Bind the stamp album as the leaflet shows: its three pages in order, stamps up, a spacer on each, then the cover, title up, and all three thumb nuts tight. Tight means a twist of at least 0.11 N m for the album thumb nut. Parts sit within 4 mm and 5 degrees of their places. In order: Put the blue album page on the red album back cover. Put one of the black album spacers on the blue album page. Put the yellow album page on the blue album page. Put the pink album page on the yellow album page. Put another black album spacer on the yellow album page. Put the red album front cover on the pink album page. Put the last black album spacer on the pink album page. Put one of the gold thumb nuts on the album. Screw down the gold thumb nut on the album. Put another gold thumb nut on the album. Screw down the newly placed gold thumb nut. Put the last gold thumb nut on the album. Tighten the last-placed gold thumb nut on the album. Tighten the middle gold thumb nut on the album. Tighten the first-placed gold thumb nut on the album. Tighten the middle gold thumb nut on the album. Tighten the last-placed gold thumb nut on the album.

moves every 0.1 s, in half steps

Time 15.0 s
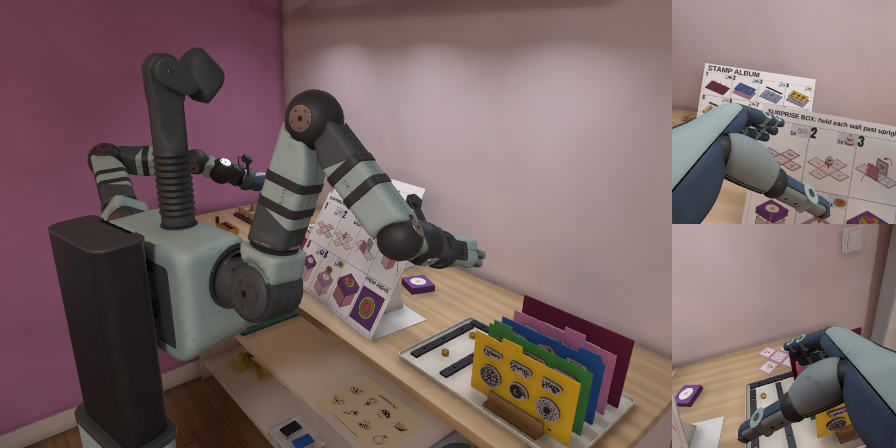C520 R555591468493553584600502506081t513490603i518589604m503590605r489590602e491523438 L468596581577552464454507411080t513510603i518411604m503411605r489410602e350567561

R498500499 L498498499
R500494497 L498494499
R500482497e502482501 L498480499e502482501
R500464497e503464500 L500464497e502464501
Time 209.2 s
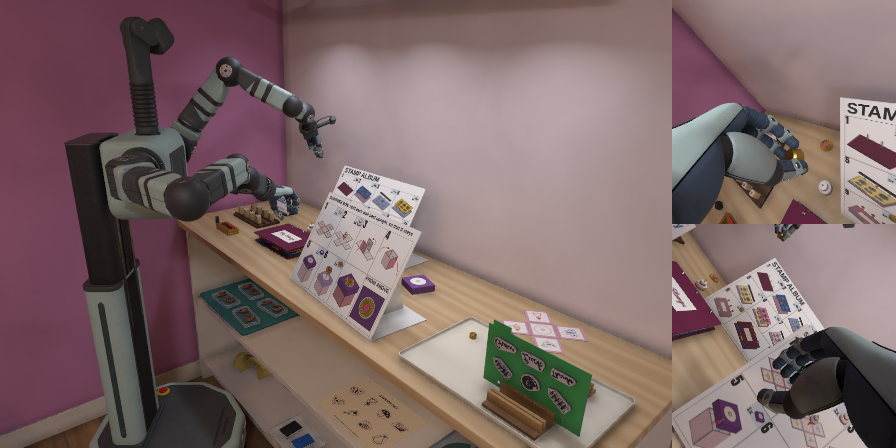C520 R463610588521594527558465573025t513521604i518558605m503558605r490558602e423570488 L486588687529595510516505401012t513473606i519449605m500448606r492466556e415515651

hold
hold
hold
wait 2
L490518513496496498500
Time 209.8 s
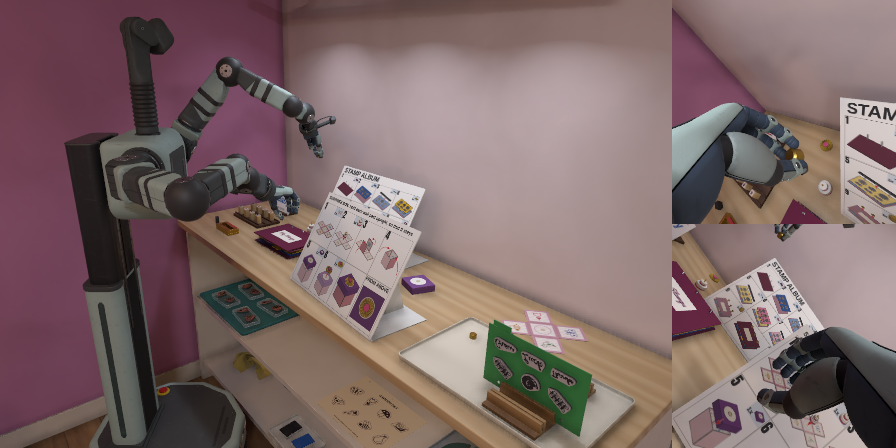C520 R463610588521594527558465573025t513521604i518558605m503558605r490558602e423570488 L486588687529595510516505401012t513473606i519449605m500448606r492466556e415515651

L481538525492490499500
L469564536487482500500
L465582539487476500500
L460596533488470504500
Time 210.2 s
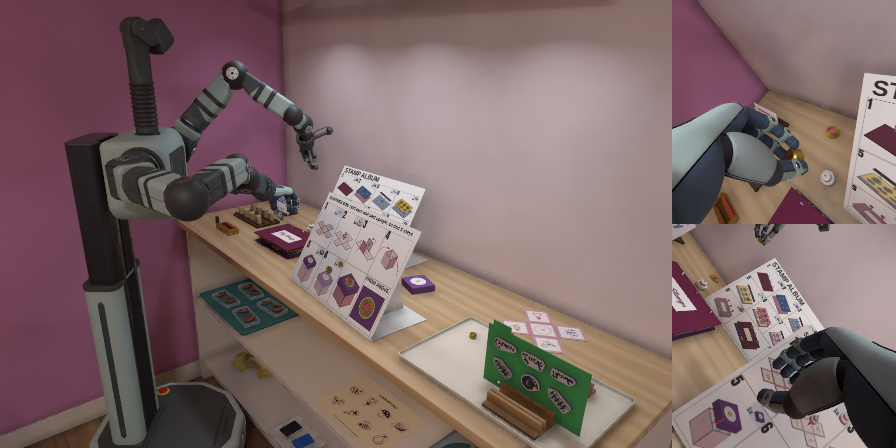C520 R463610588522594527558465573025t513521604i518558605m503558605r490558602e423570488 L480603694528596506530497405012t513473606i519449605m500448606r492466556e418518659

L459602522490464507500
L457604513493462510500
L453604508492462513500
L451602505491464514500
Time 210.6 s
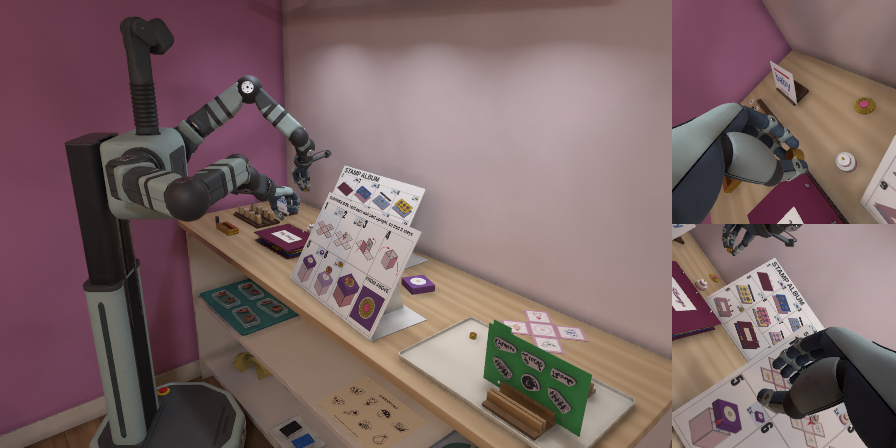C520 R463610588521594527558465573025t513521604i518558605m503558605r490558602e423570488 L471625697518598506555495417012t513473606i519449605m500448606r492466556e427529664

L447600503489464518500
L447596500489468521500
L453588498489472521500
L468568497491480514500
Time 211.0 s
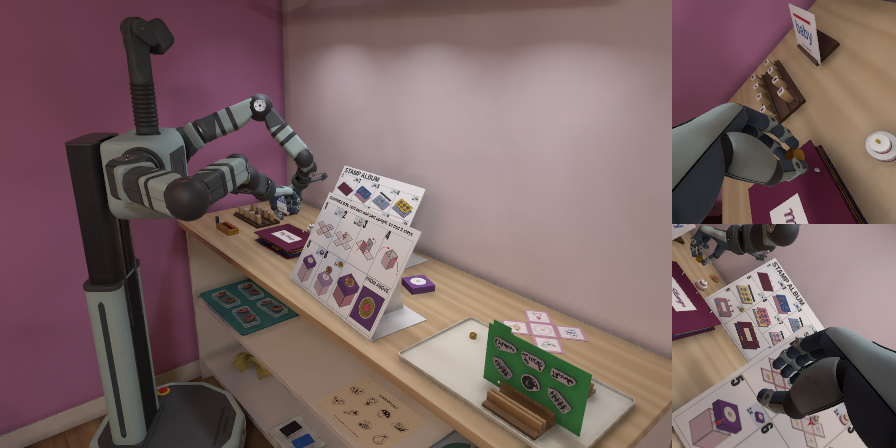C520 R463610588521594527558465573025t513521604i518558605m503558605r490558602e423570488 L460645697503600501573499431012t513473606i519449605m500448606r492466556e435544668

L480548497494490509500
L489524498498496504500
L494508499
hold
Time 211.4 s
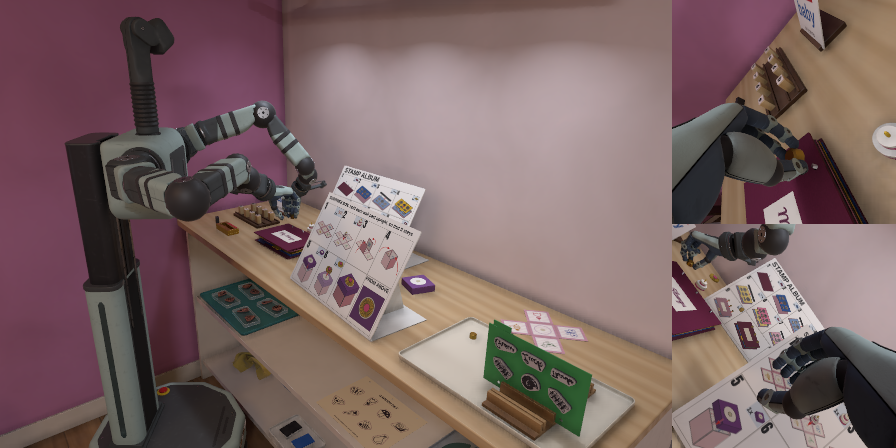C520 R463610588521594527558465573025t513521604i518558605m503558605r490558602e423570488 L458649697500600500575500434012t513473606i519449605m500448606r492466556e437550669

hold
L500512497
L504528495
L501532494
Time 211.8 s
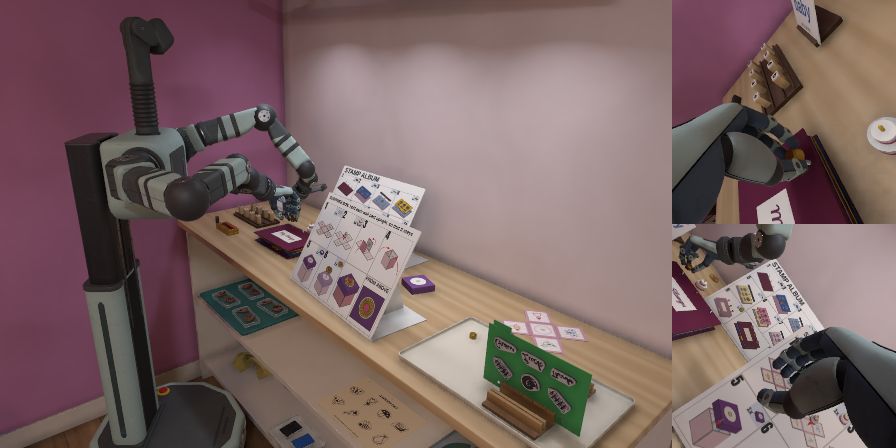C520 R463610588522594527558465573025t513521604i518558605m503558605r490558602e423570488 L459653696500600500575500434012t513473606i519449605m500448606r492466556e438552668

L496524495
L493516498
L492512499
L493510500
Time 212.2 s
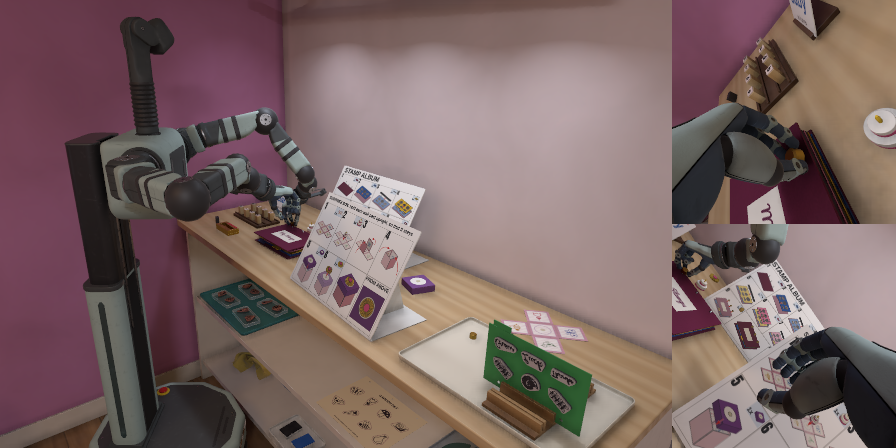C520 R463610588521594527558465573025t513521604i518558605m503558605r490558602e423570488 L458657695500600500575500434012t513473606i519449605m500448606r492466556e439555668

L497510500
hold
hold
hold
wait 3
